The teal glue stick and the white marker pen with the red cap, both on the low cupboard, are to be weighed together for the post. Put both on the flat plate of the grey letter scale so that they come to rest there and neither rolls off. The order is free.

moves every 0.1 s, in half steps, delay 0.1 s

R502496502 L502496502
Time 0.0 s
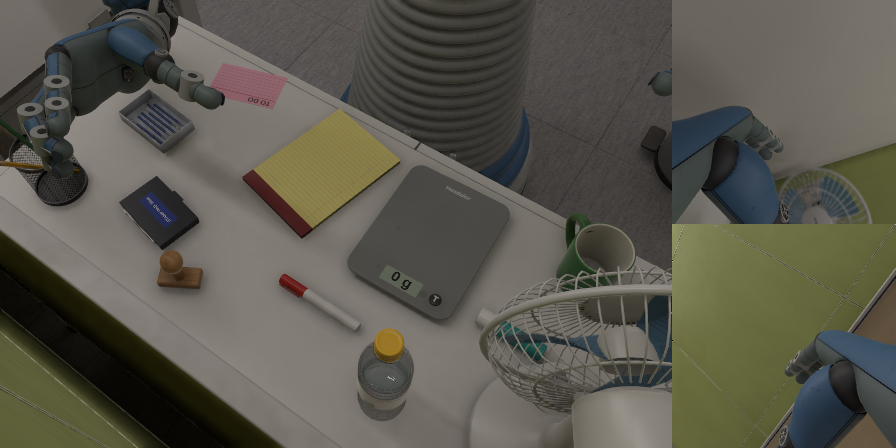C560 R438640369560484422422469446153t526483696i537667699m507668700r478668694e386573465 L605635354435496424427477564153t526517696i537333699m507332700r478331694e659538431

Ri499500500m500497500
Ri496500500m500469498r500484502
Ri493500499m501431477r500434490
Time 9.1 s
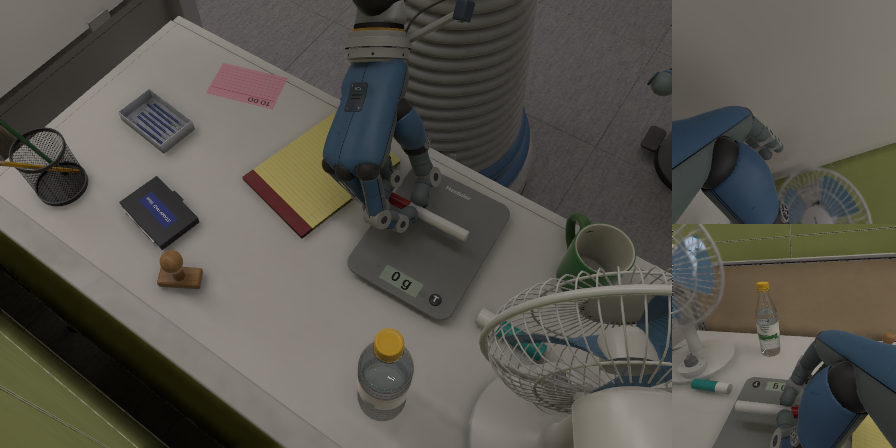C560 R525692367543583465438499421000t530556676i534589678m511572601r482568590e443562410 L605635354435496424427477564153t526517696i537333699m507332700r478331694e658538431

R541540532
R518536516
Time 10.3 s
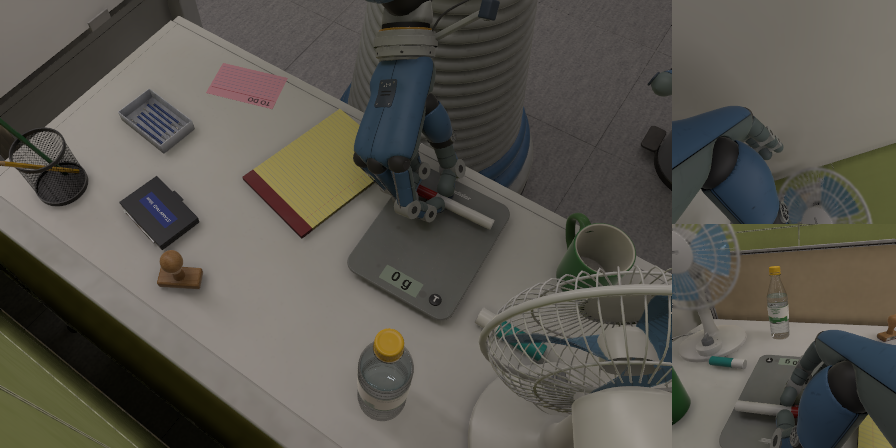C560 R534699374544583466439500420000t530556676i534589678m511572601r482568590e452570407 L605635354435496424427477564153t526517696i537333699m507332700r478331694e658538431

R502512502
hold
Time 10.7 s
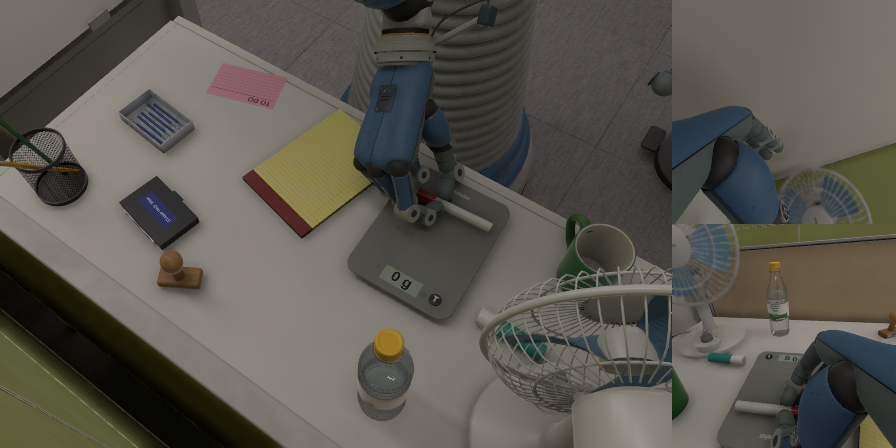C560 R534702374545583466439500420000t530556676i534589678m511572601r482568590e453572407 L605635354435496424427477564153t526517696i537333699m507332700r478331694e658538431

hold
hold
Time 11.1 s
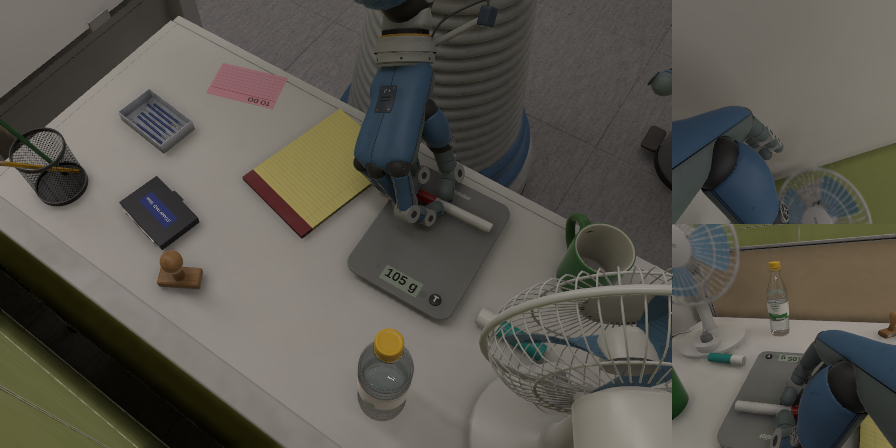C560 R534702374545583466439500420000t530556676i534589678m511572601r482568590e453573407 L605635354435496424427477564153t526517696i537333699m507332700r478331694e658538431

hold
hold
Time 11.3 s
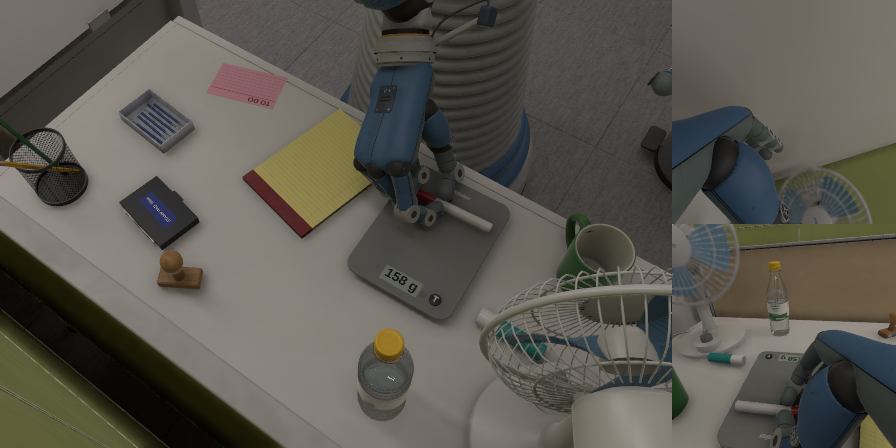C560 R534702374545583466439500420000t530556676i534589678m511572601r482568590e453572407 L605635354435496424427477564153t526517696i537333699m507332700r478331694e658538431

R500500502t501504499i500497499
Rt499500500i500499500
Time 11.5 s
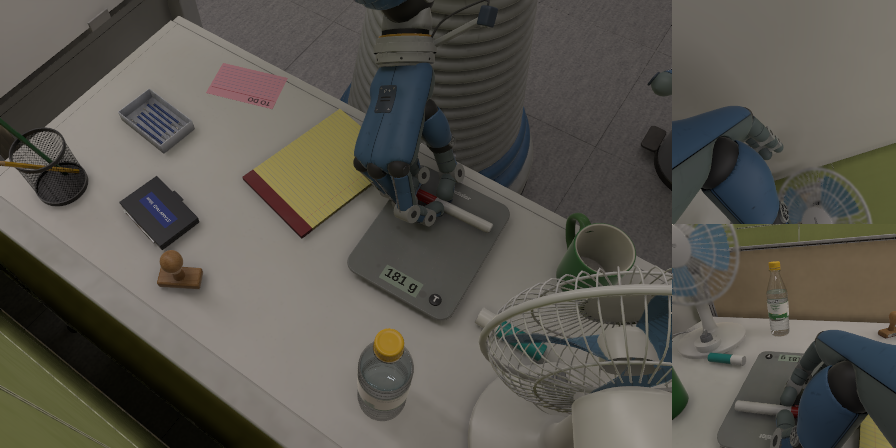C560 R534702374544583466439500420000t530556676i534589678m511572601r482568590e453572407 L605635354435496424427477564153t526517696i537333699m507332700r478331694e658538431

Rt500498500i500501500
R501500504t500497500i500503500
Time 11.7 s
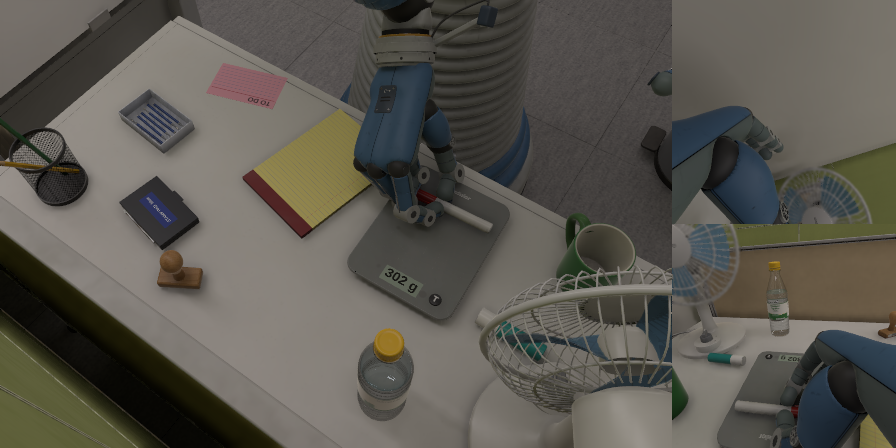C560 R534702374544583466439500420000t530556676i533589678m511572601r482568590e453572407 L605635354435496424427477564153t526517696i537333699m507332700r478331694e658538431

Rt500496500i500504500
Rt500492502i499511500m500499505r500499504
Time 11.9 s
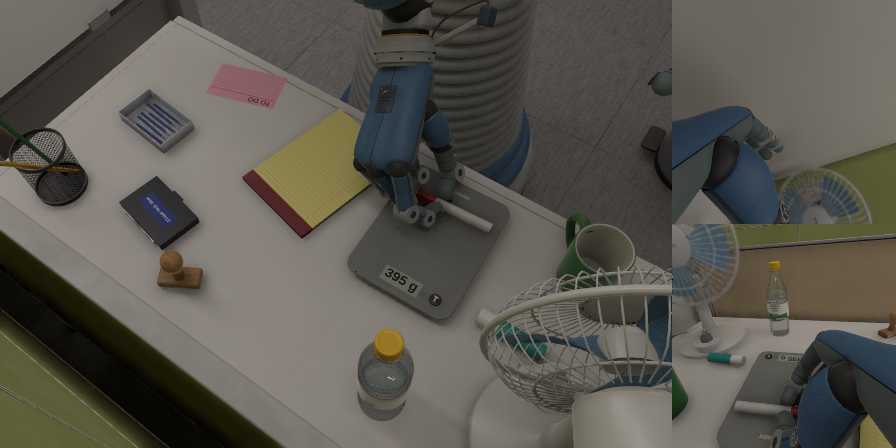C560 R534702374544583466439500420001t530554676i533590678m511572601r482568590e453573407 L605635354435496424427477564153t526517696i537333699m507332700r478331694e658538431

Rt499491502i498511500m500498511r500498508
Rt499491502i498507500m500497512r500498508
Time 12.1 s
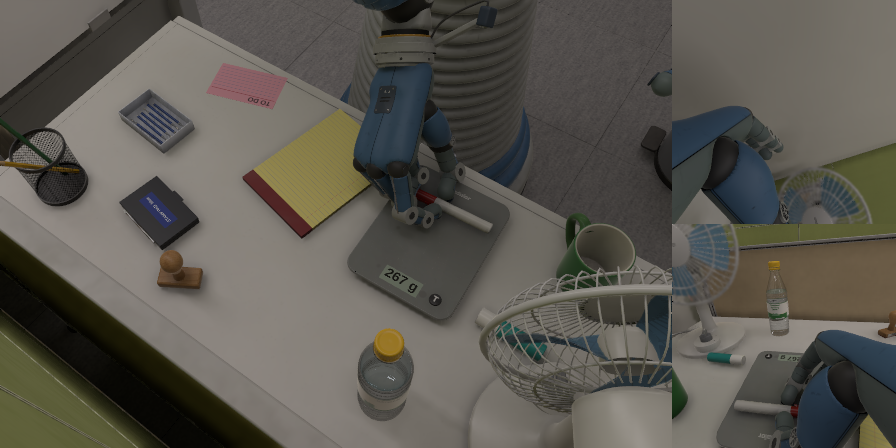C560 R534702374544583466439500420005t530552676i533595678m511572602r482568591e453573407 L605635354435496424427477564153t526517696i537333699m507332700r478331694e658538431

Rt499493501m500500510r500499509
Rt499495500m500501507r500498508
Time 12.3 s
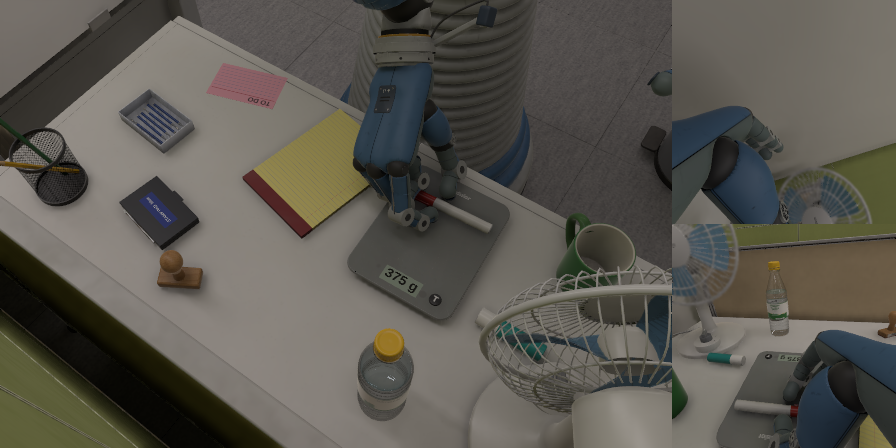C560 R534702374545583466439500420012t530548676i532602678m511569611r482566597e453573407 L605635354435496424427477564153t526517696i537333699m507332700r478331694e658538431

R502490502m500500504r500499506
R500478502t498498500m500500503r500499503
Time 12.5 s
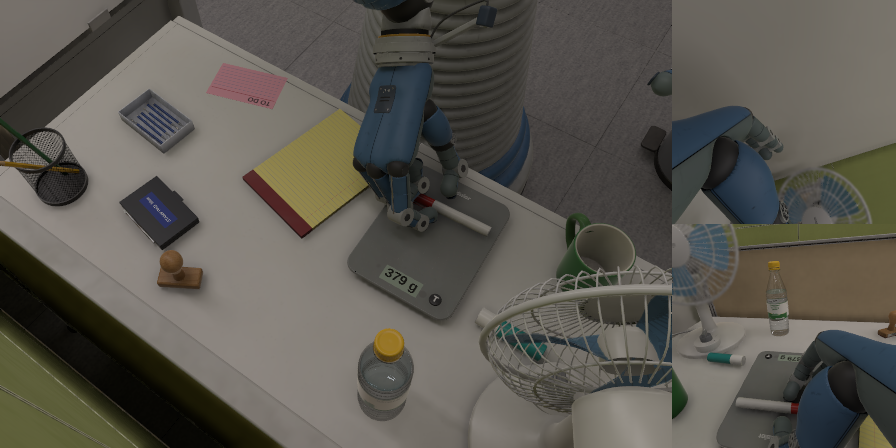C560 R534702374545583466439500420015t530545676i531602678m511570616r482565603e453573407 L605635354435496424427477564153t526517696i537333699m507332700r478331694e658538431

R502456502e486476502
R502434498t500505500r500500501
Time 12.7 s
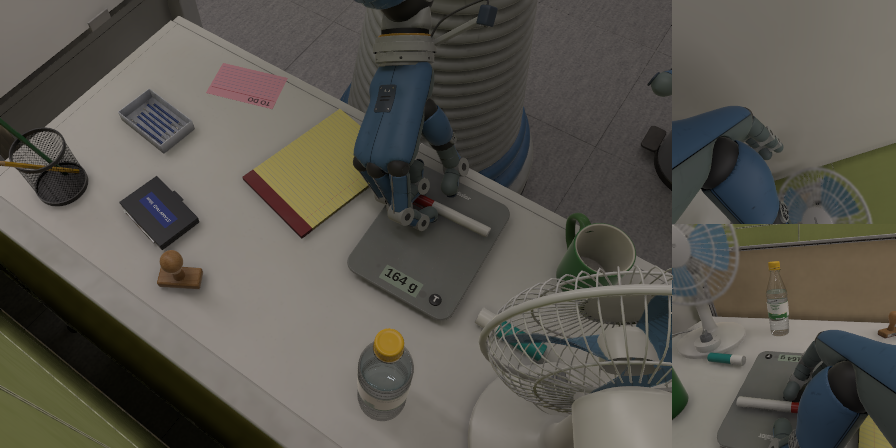C560 R534701374545583466439500420017t529543676i531602678m511569618r482565606e453572407 L605635354435496424427477564153t526517696i537333699m507332700r478331694e658538431

R508420487500500498500t501506500
R514414470
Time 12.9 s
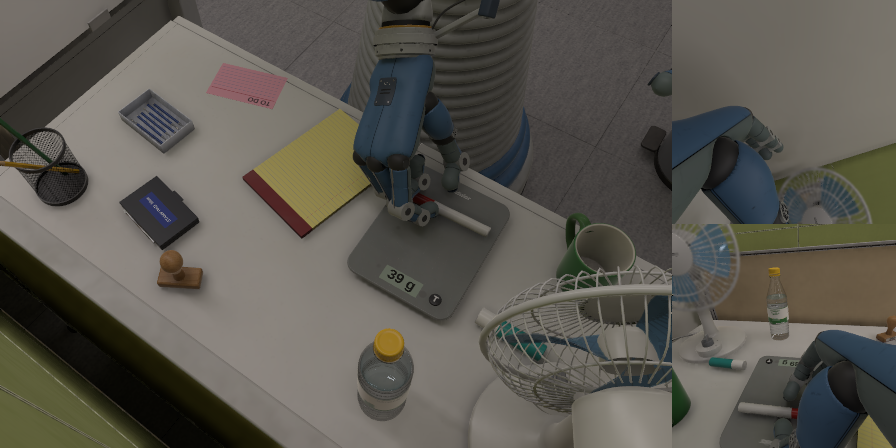C560 R534697374545583466439500421016t529544676i531602678m511570619r482564606e451569407 L605635354435496424427477564153t526517696i537333699m507332700r478331694e658538431

R520422457499500496500
R523434452
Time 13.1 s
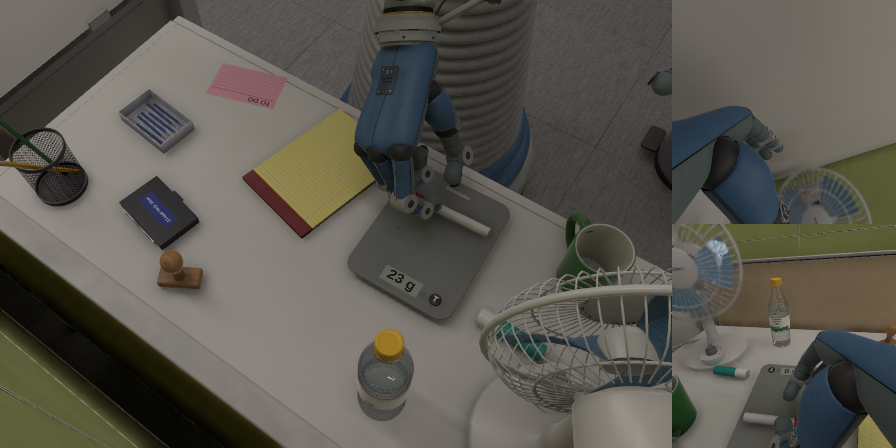C560 R535690372545582466439500421012t529548676i531602678m511570619r482565606e449564407 L605635354435496424427477564153t526517696i537333699m507332700r478331694e658538431

R519454463
R511474478
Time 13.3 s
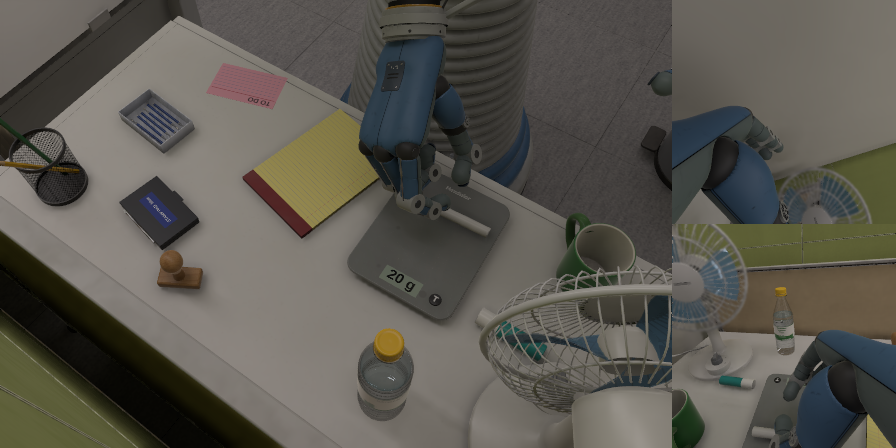C560 R537684368546582466439501421011t530549676i531602678m511570619r482565606e449559408 L605635354435496424427477564153t526517696i537333699m507332700r478331694e658538431

R505488493
R502494500498500498500
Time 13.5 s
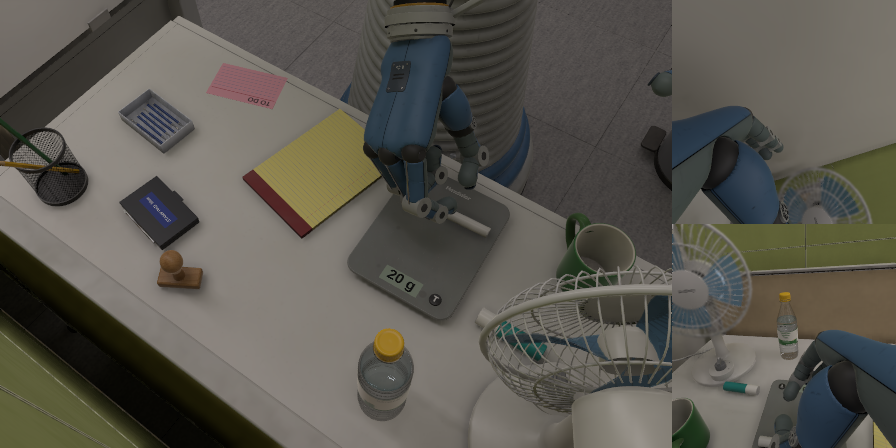C560 R538681365546582466439501421011t530549676i531602678m511570619r482565606e449556408 L605635354435496424427477564153t526517696i537333699m507332700r478331694e658538431

hold
hold
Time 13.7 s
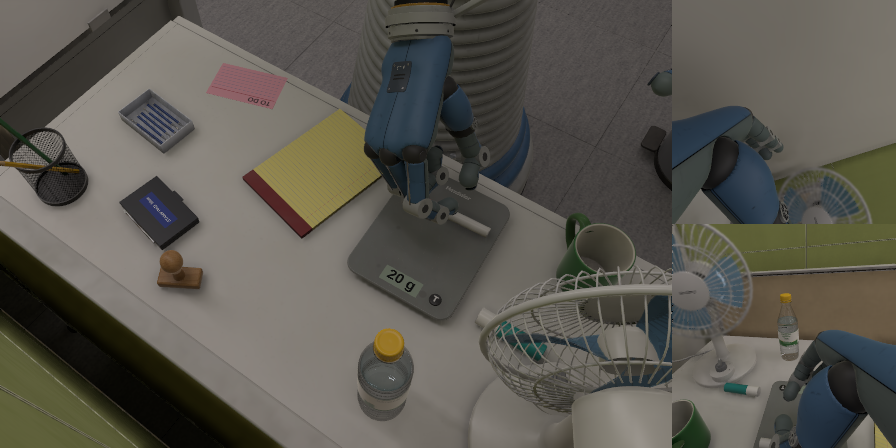C560 R538681364546582466439501421011t530549676i531602678m511570619r482565606e449556408 L605635354435496424427477564153t526517696i537333699m507332700r478331694e658538431

Ri500500501
Rt500495505i499504505
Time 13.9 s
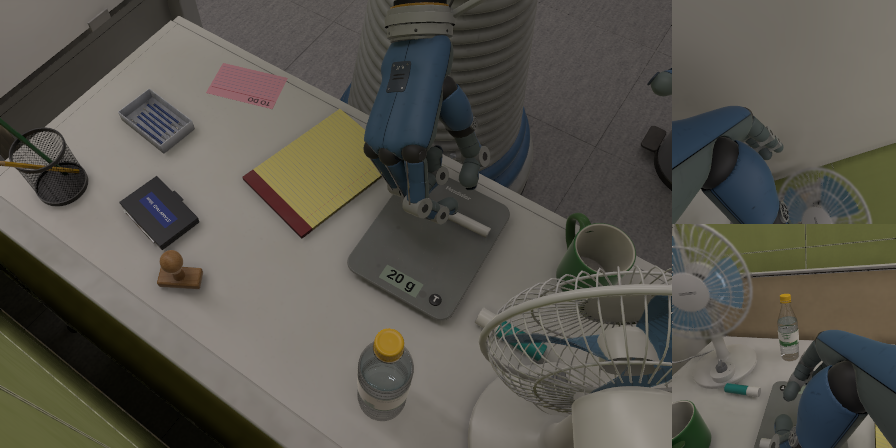C560 R538681365546581465439501421011t530549676i531602678m511570619r482565606e449556408 L605635354435496424427477564153t526517696i537333699m507332700r478331694e658538431

Rt499478518i496527519
Rt500459522i495550520
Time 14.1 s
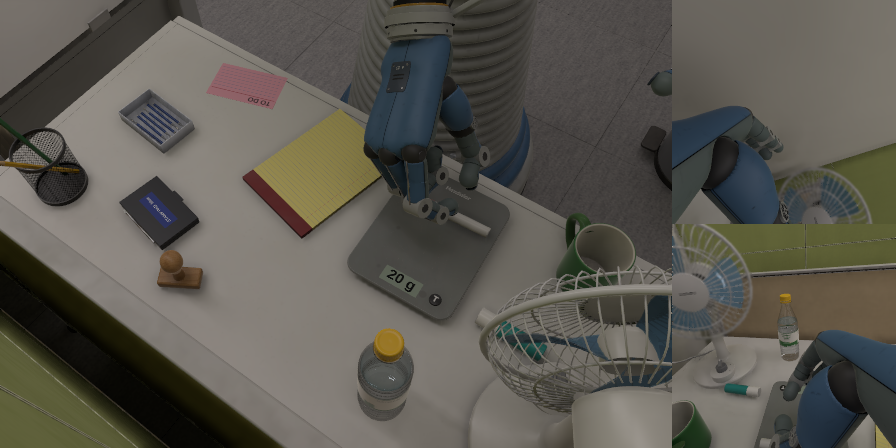C560 R538681365547581465439501421016t530546680i531606683m511570619r482565606e449556408 L605635354435496424427477564153t526517696i537333699m507332700r478331694e658538431

Rt499447514i497553510
Rt498456502i500530500
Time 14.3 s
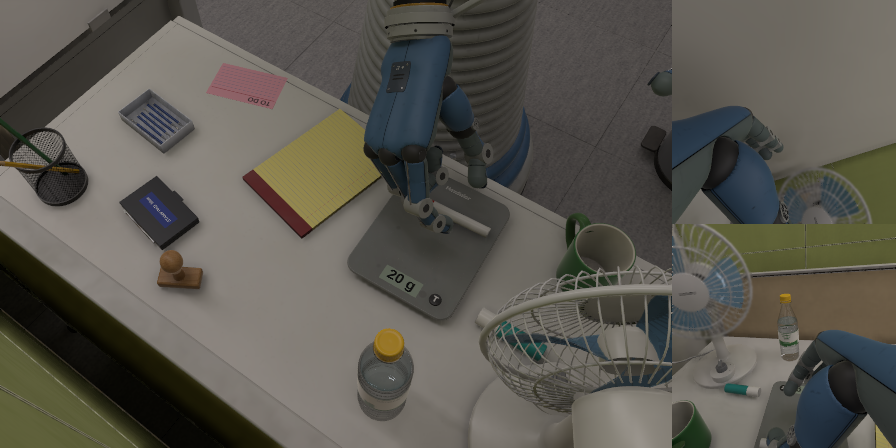C560 R538681365547581465439501421049t529526695i527633699m511570619r482565606e449556408 L605635354435496424427477564153t526517696i537333699m507332700r478331694e658538431

Ri501513497
Rt498491497i500505498
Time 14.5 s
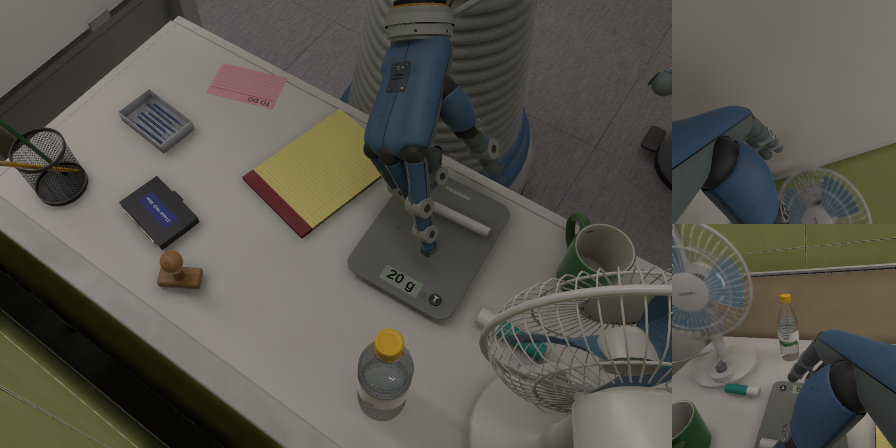C560 R538681365547581465439501421098t528492699i526662699m511570619r482565606e449556408 L605635354435496424427477564153t526517696i537333699m507332700r478331694e658538431

Ri500504499
hold
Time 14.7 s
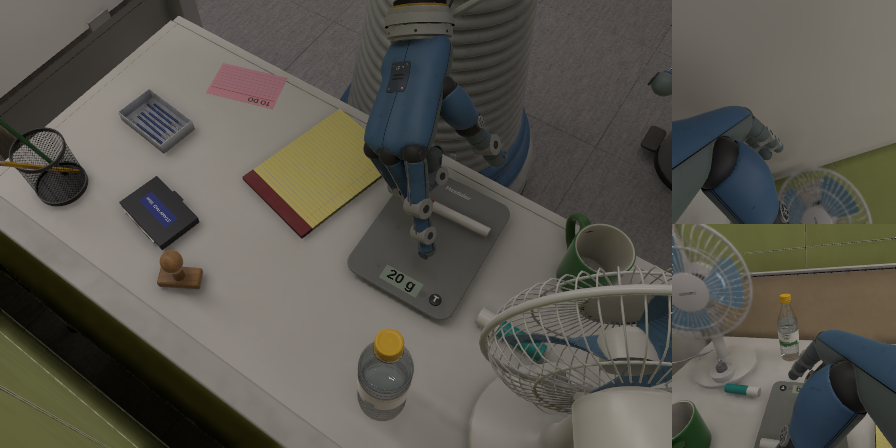C560 R538681365547581465439501421108t527483697i527665698m511570619r482565606e449556408 L605635354435496424427477564153t526517696i537333699m507332700r478331694e658538431

R504496499t500511502i500486503
R508498487502498502500t500519502i500479503
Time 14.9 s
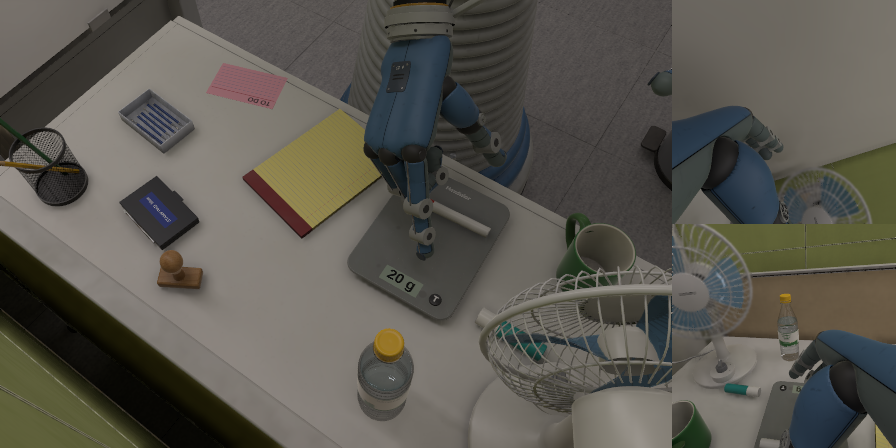C560 R538681365547581465439501421109t526483696i527667697m511570619r482565606e449556408 L605635354435496424427477564153t526517696i537333699m507332700r478331694e658538431

R514500472
R516500459t500511500i500489500
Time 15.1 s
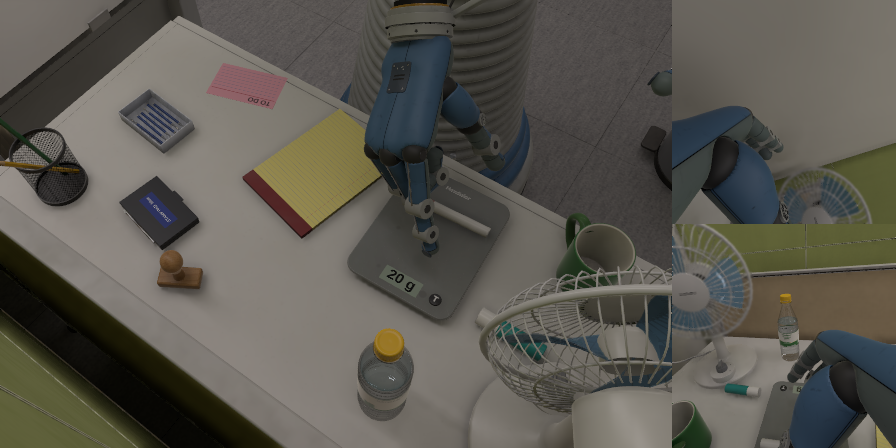C560 R538681364546582466439501420092t527494698i527653700m511570619r482565606e449556408 L605635354435496424427477564153t526517696i537333699m507332700r478331694e658538431

R517498453502500502500t500511500i500490500
R515498453504500501500t500513500i500490500
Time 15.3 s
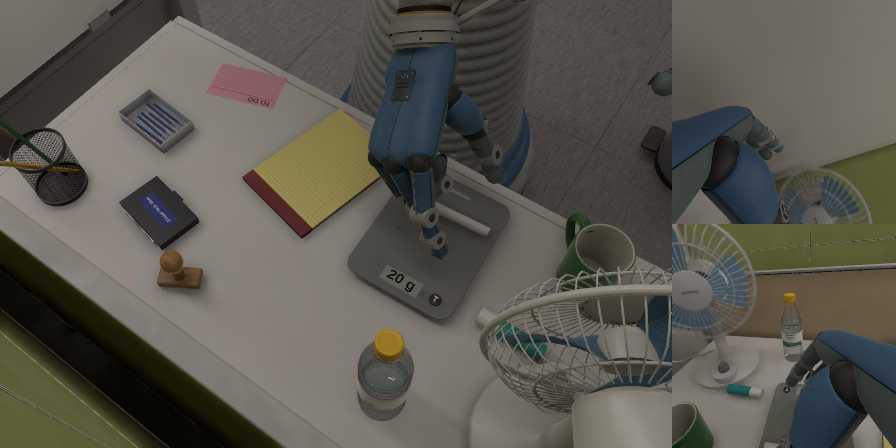C560 R540682361546582467440501420080t527502698i527646700m511570619r482565606e451555407 L605635354435496424427477564153t526517696i537333699m507332700r478331694e658538431

R517496453505500503500t500512500i500490500e521494493
R518494455505500503500t500510500i500490500
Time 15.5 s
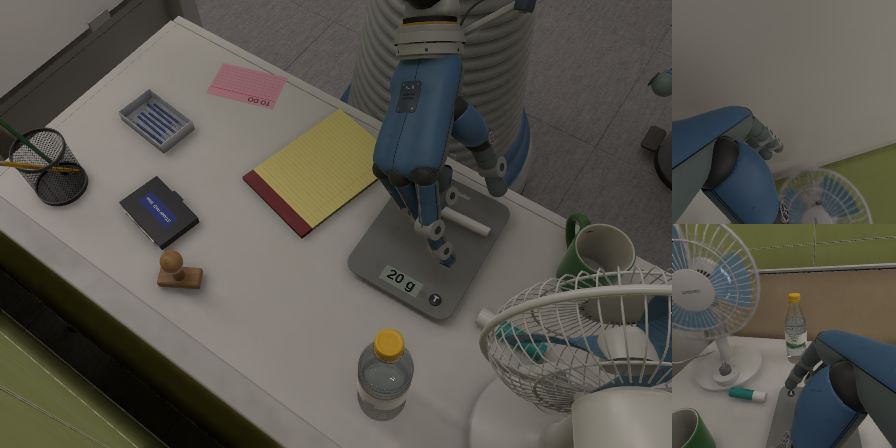C560 R541682356546583468440502420068t527510698i527638700m511570619r482565606e452554407 L605635354435496424427477564153t526517696i537333699m507332700r478331694e658538431

R520492455505500503500t500509500i500489500
R520492455t500509500i500489500
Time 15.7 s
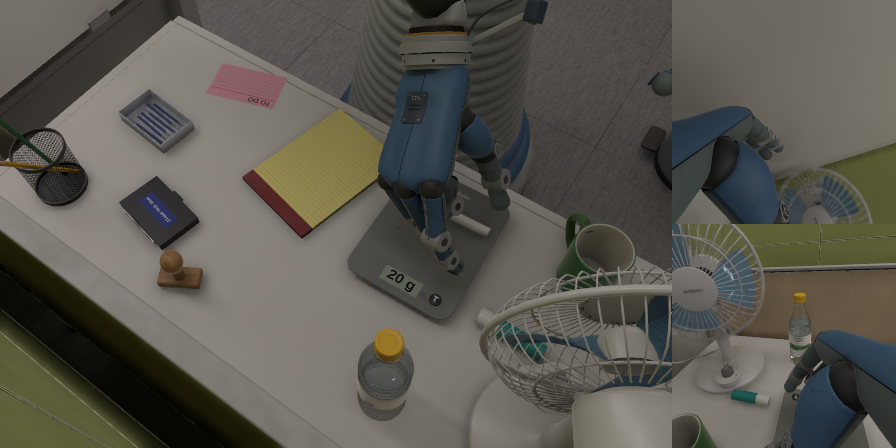C560 R542682352545583469440503420058t527517698i527632700m511570619r482565606e453553406 L605635354435496424427477564153t526517696i537333699m507332700r478331694e658538431

R520492455t500509500i500488500
R520492455t500509500i501488500
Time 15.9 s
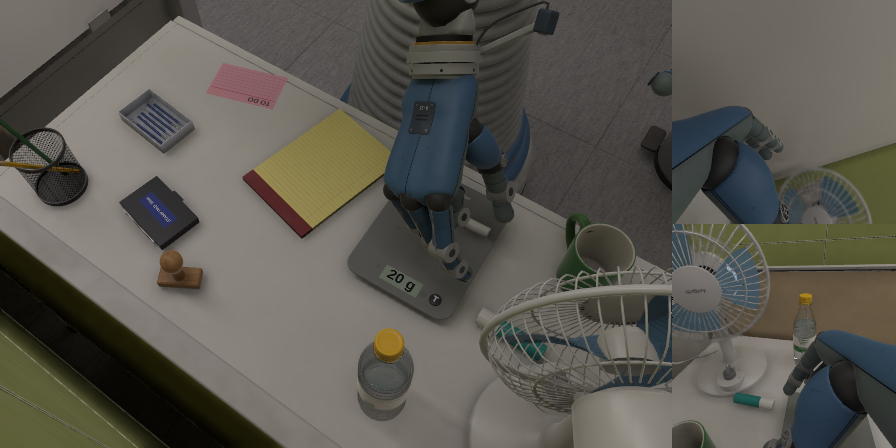C560 R544682348545584470440504420049t527522698i527625700m511570619r482565606e455552406 L605635354435496424427477564153t526517696i537333699m507332700r478331694e658538431

R520494457500500500500t500509500i501487500
R520494457t500510500i500493500
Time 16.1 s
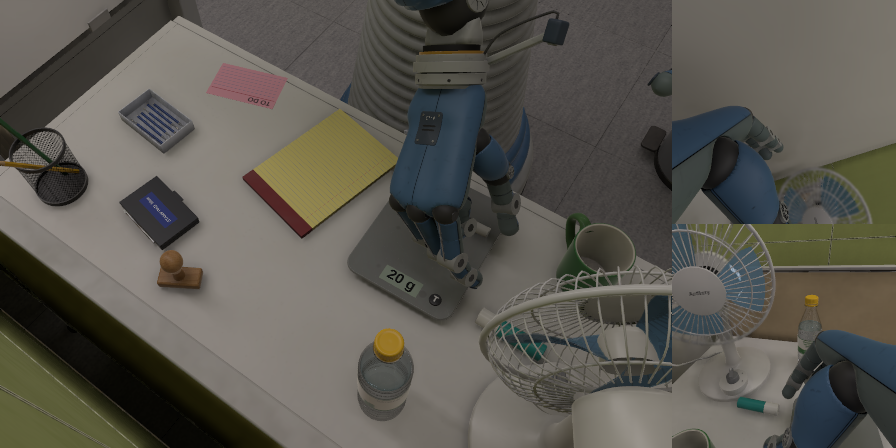C560 R546682344545584471440504420040t527528698i527617700m511570619r482565606e457552405 L605635354435496424427477564153t526517696i537333699m507332700r478331694e658538431

R520496457t500511500i500495500
R520498457t500503499i500494499r500500499
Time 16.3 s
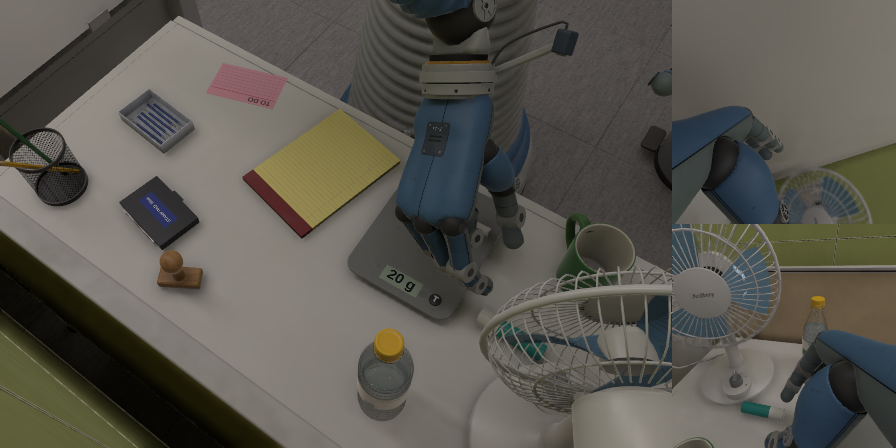C560 R547682340545585471440505420030t527534698i528610700m511570619r482565606e459552405 L605635354435496424427477564153t526517696i537333699m507332700r478331694e658538431

R520502457t500503500i500498500r499500500
R520506459t500502500r500500501e529520494
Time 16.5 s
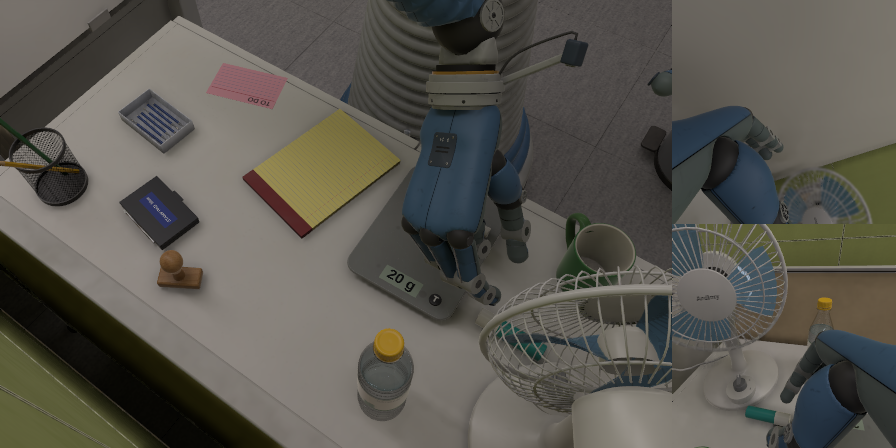C560 R549682336545585471440505420024t527539698i528608700m511570619r482565606e461552404 L605635354435496424427477564153t526517696i537333699m507332700r478331694e658538431

R521514461r500500501e533528491
R518524469e533536493
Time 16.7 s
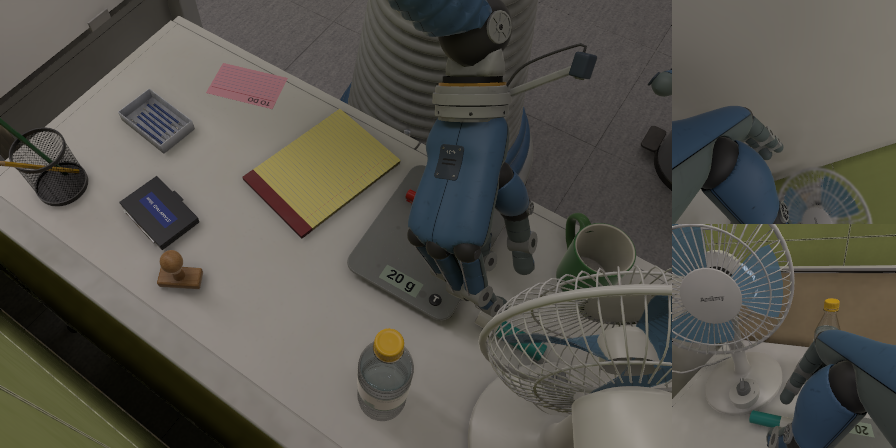C560 R551682332545585471440505420023t527540698i528608700m511570619r481565606e464552404 L605635354435496424427477564153t526517696i537333699m507332700r478331694e658538431

R517528475e533538491
R512536484e529544494
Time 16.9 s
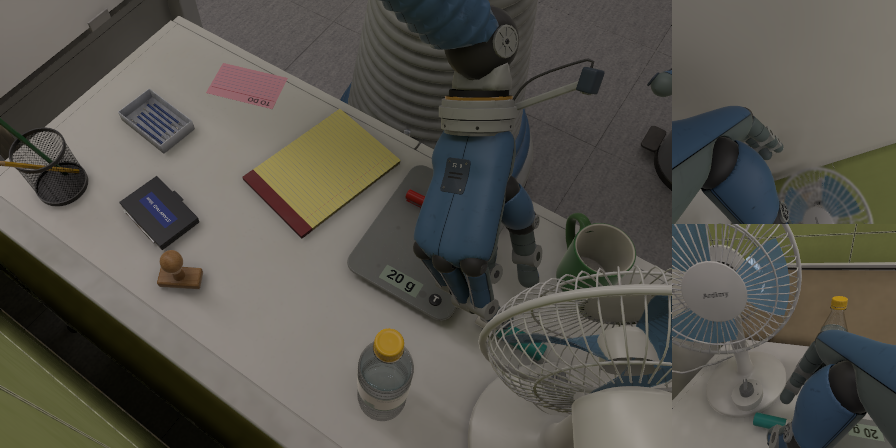C560 R552684329545585471440505420022t527541698i528608700m511570619r482565607e466554403 L605635354435496424427477564153t526517696i537333699m507332700r478331694e658538431

R509536493
R504524497
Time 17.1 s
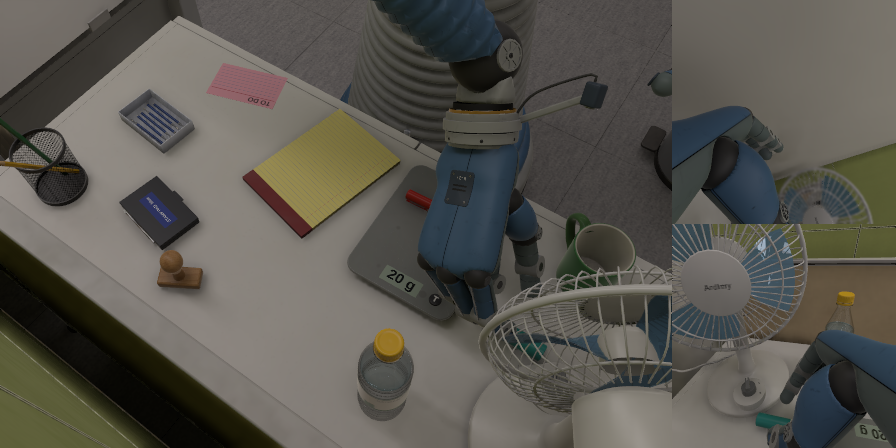C560 R554688327545585471440505420022t527541698i528608700m511570619r482565607e469558402 L605635354435496424427477564153t527517696i537333699m507332700r478331694e658538431

R501512504500500500500
hold
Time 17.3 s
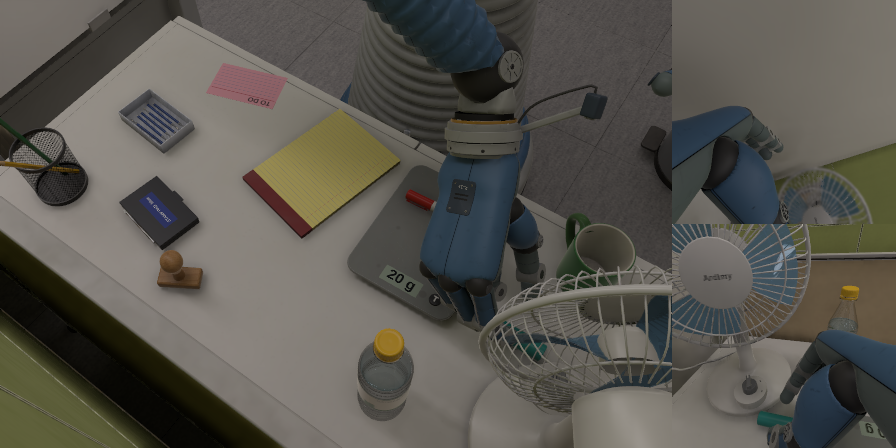C560 R554691327545585471440505420022t527541698i528608700m511570619r482565607e469560402 L605635354435496424427477564153t527517696i537333699m507332700r478331694e658538431

hold
hold
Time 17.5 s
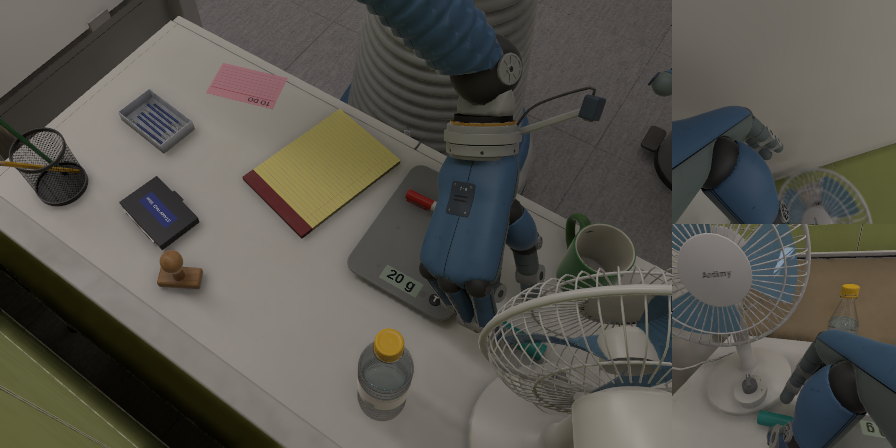C560 R554691327545585471440505420022t527541698i528608700m511570619r482565607e469560402 L605635354435496424427477564153t527517696i537333699m507332700r478331694e658538431

R500500502
R499508496
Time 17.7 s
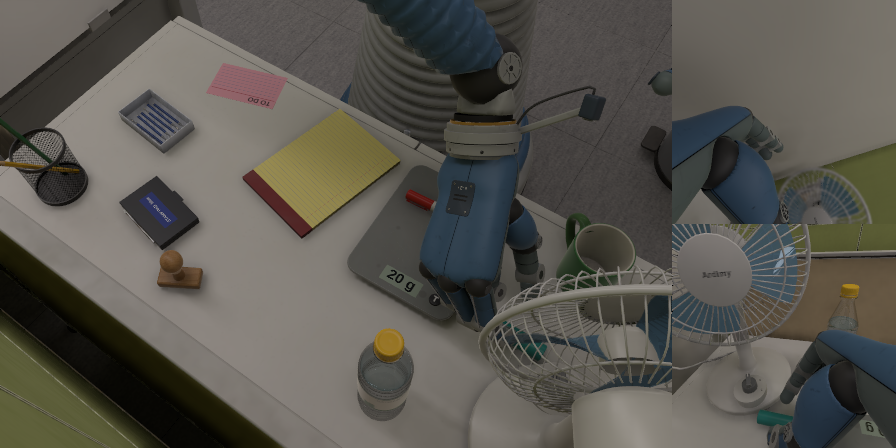C560 R554691327545585471440505420022t527541698i528608700m511570619r482565607e469560402 L605635354435496424427477564153t527517696i537333699m507332700r478331694e658538431

R497518492498502502500
R497528490
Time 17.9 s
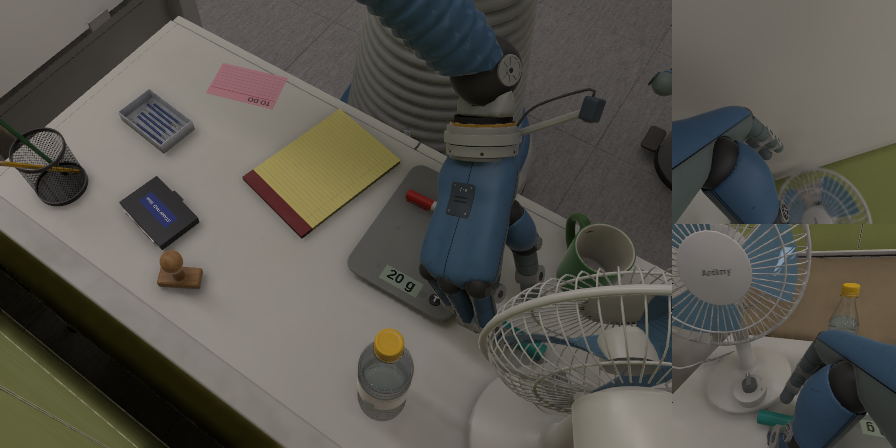C560 R554692326545585472440505420022t527541698i528608700m511570619r482565607e469560402 L605635354435496424427477564153t527517696i537333699m507332700r478331694e658538431

R497534494
R498534498
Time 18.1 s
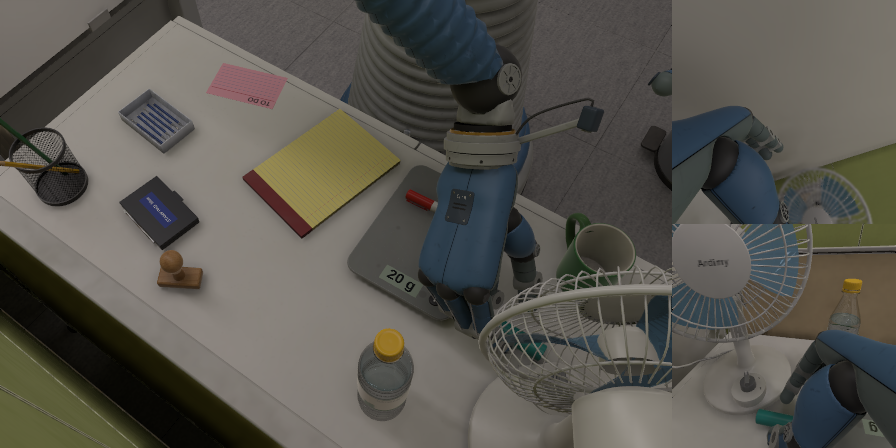C560 R554695325544585471440504420022t527541698i528608700m511570619r482565607e471562402 L605635354435496424427477564153t527517696i537333699m507332700r478331694e658538431

R498532500
R498524502
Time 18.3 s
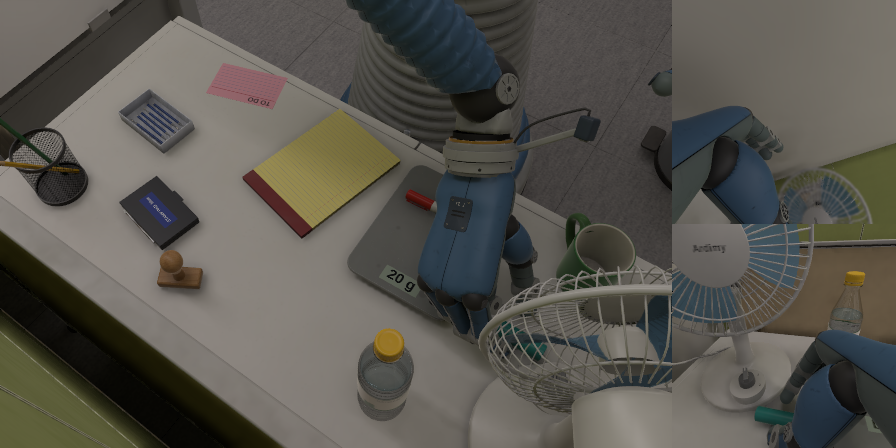C560 R553698325544585471440504420022t527541698i528608700m511570619r482565607e472564402 L605635354435496424427477564153t527517696i537333699m507332700r478331694e658538431

R500516502
hold
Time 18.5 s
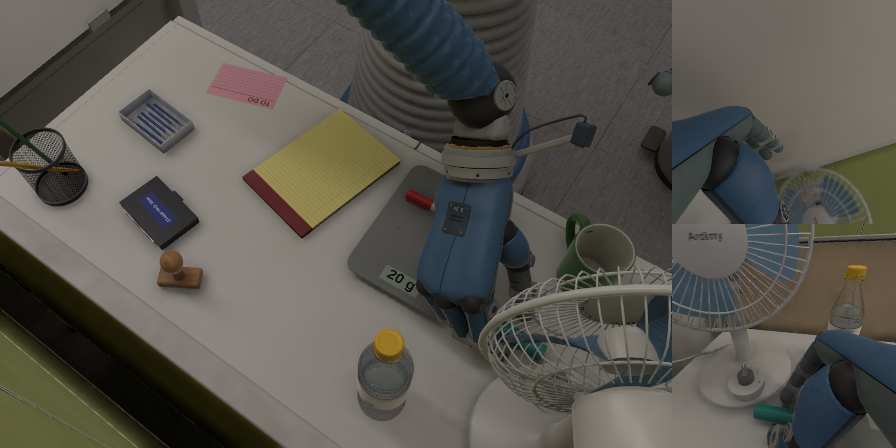C560 R553700325544585471440504420022t527541698i528608700m511570619r482565607e472566402 L605635354435496424427477564153t527517696i537333699m507332700r478331694e658538431

hold
hold
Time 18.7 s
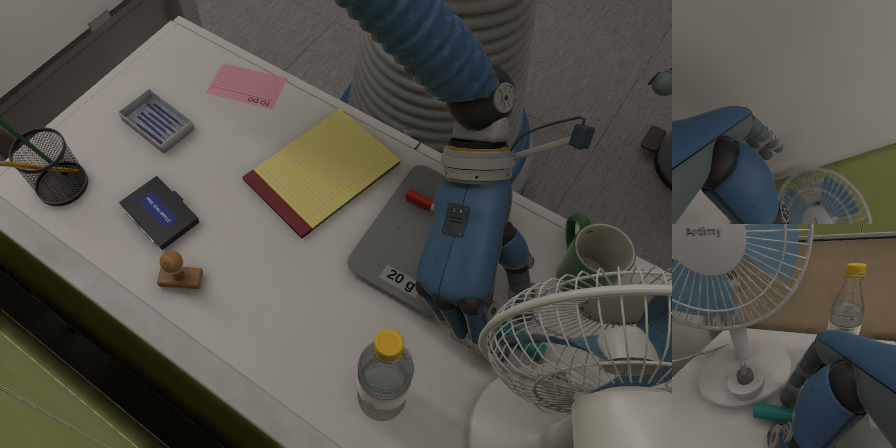C560 R553701325544585470439504420022t527541698i528608700m511570619r482565607e473567402 L605635354435496424427477564153t527517696i537333699m507332700r478331694e658538431

Rt500508500i501491500
Rt499512500i501487500
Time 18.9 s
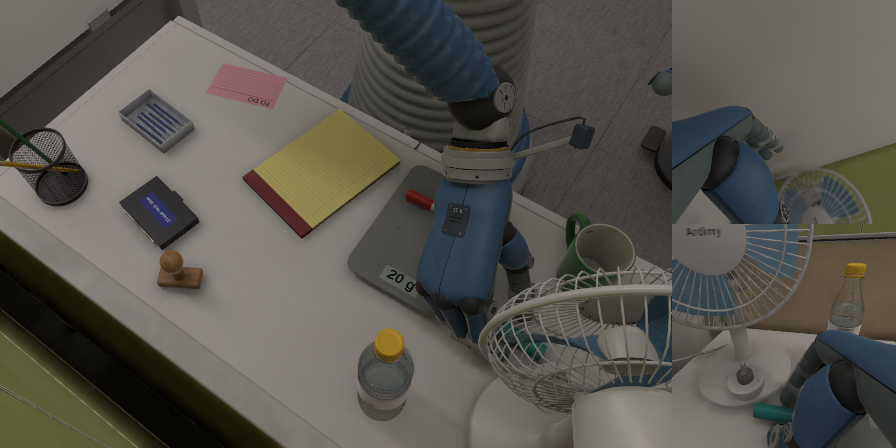C560 R553701325544585470439503421021t527541698i528607700m511570619r482565607e473567402 L605635354435496424427477564153t527517696i537333699m507332700r478331694e658538431

R501500504t499512500i501487500
Rt500506500
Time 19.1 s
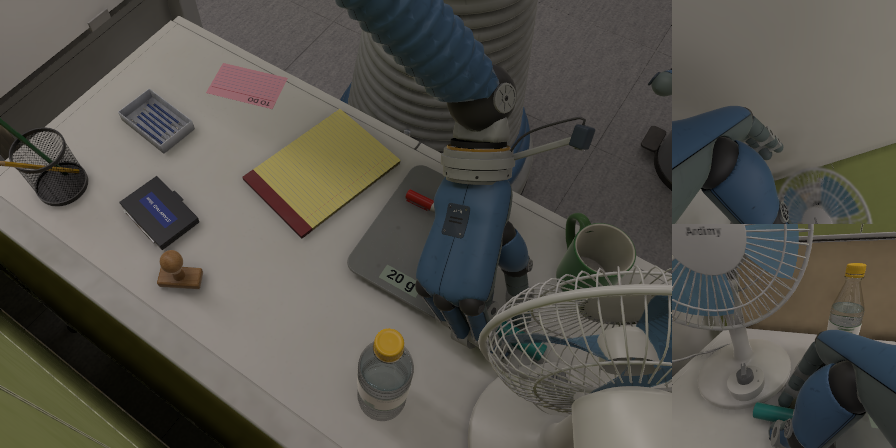C560 R553701325544585470439503421008t526550698i529598701m511570619r482565607e473568402 L605635354435496424427477564153t527517696i537333699m507332700r478331694e658538431

Rt500501499i500497499r500500499
Rt501505498i502492497m500500497r500500497
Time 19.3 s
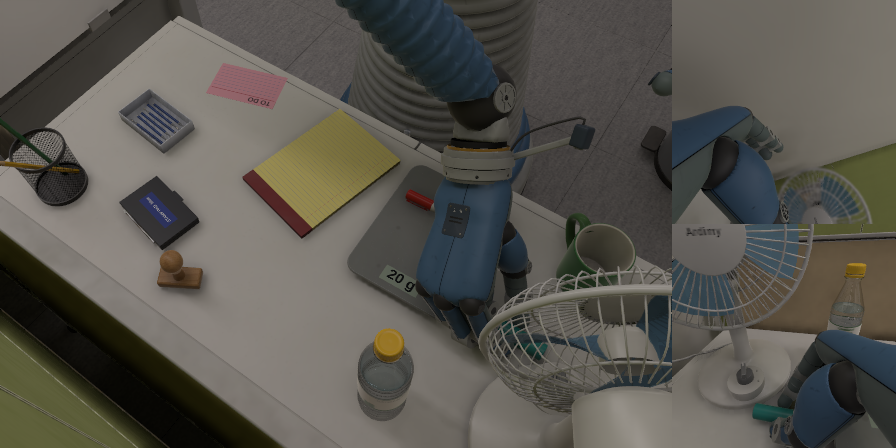C560 R553701325544585470439503421006t526551699i529597701m511570619r482565607e473567402 L605635354435496424427477564153t527517696i537333699m507332700r478331694e658538431

Rt501511497i502488496m500499495r500500495
Rt501513496i502487496m500499495r500500495
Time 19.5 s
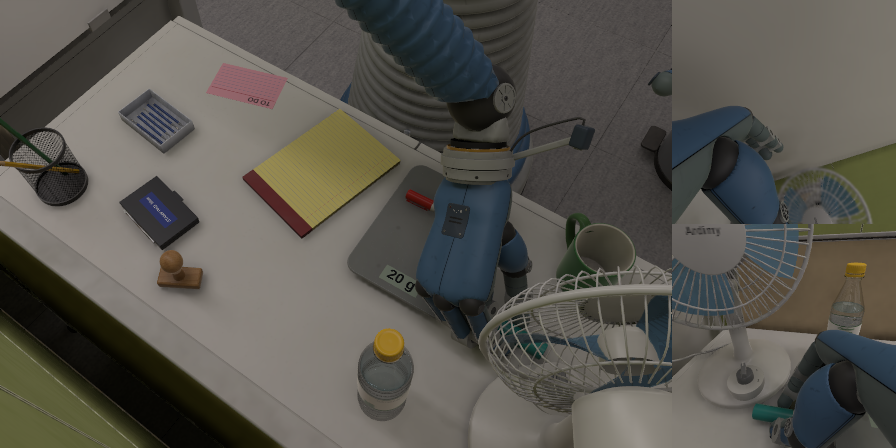C560 R553701325544585470439504421006t527551698i529595700m511570618r482565605e473568402 L605635354435496424427477564153t527517696i537333699m507332700r478331694e658538431

R500490502t501513496m500500495r500500495
R498476502i502487496m500500495r500500495
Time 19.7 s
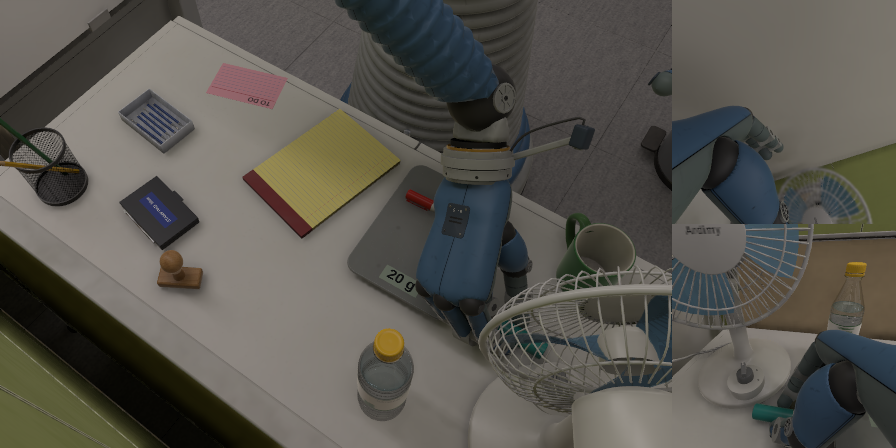C560 R553701325544585470439504420005t527551698i529595700m511569614r482565601e473568402 L605635354435496424427477564153t527517696i537333699m507332700r478331694e658538431

R494458511t500509498i501491497m500500495r500501495
R484442527t501505499i501494498m500500495r500501496
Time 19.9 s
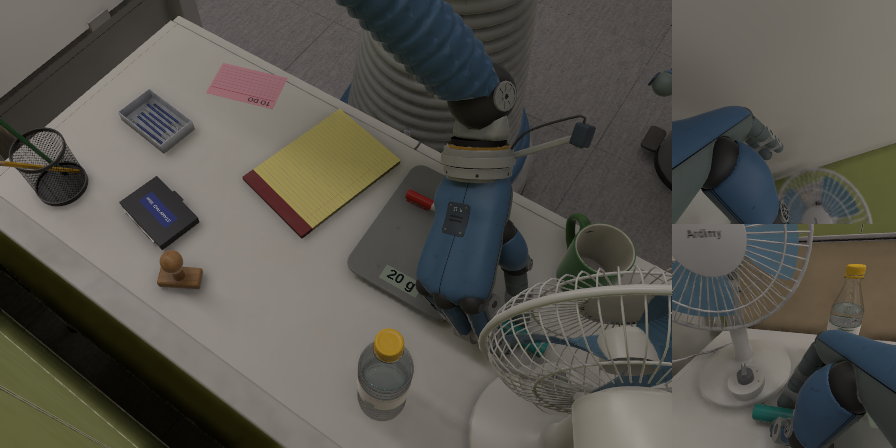C560 R553699325544585470439504420005t526551697i529595700m511570611r482565598e472567402 L605635354435496424427477564153t527517696i537333699m507332700r478331694e658538431

R467440551500498500500m500500495r500501496e448462505
R450448574t501507498i501493498m500500495r500501496
